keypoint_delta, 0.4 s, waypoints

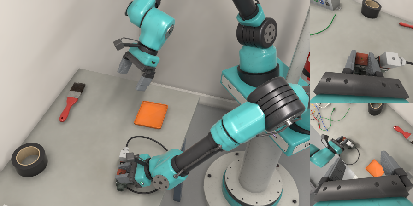R -84 778 862, -46 81 -35, -59 1 81, 94. L -123 1024 663, -88 46 14, 15 -2 99, 30. Camera 1086, -1 72 69, 100 2 0

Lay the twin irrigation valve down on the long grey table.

R500501501500498498500498498 L492507498495500472504499530
